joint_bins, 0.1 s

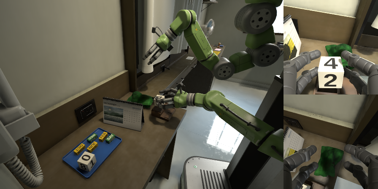R joints -1 -31 80 93 135 125 -134, 528 -192 284, 67 0 -74, 0 -100 0, 50, tips 19 -33 146, 18 33 146, -18 33 146, -18 -33 147. L joints -52 -45 45 95 115 42 -36, 443 -70 115, 89 -36 -27, -34 -93 13, 37, tips 18 27 146, 18 -26 147, -18 -28 147, -18 28 147. Torso joints 642. Camera 413 555 505, 17 -84 -51, -98 -20 0

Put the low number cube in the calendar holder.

128 128 128 128 128 128 128 102 128 128 128 128 128 128 128 128 128 128 128 128 128 128 128 128 128 128 128 75 128 128 128 128 128 128 128 128 128 128 128 127 128
